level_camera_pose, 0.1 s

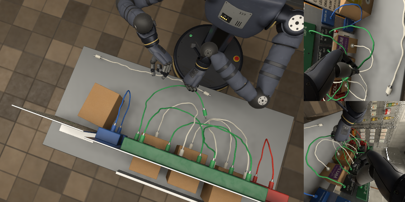R 9 995 276, -23 69 -68, 95 0 -32, 14, tips 16 26 124, 15 67 125, 7 43 74, -10 40 66, -22 39 59. L 178 1178 257, 26 87 -42, 85 0 53, 0, tips 15 -40 126, 16 -55 126, 7 -45 62, -10 -43 56, -22 -42 51. Base. Camera 1345, -2 99 16, 100 2 0
R502749319477569432595500468014t500500500i500500500m500500500r500500500l500500500 L544795314526587458585500553000t500500500i500500500m500500500r500500500l500500500 B500500500

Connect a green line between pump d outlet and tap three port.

Rt501500500i500501500 L545795315526587458584500554000t502472489i505528488r500501500l501501501
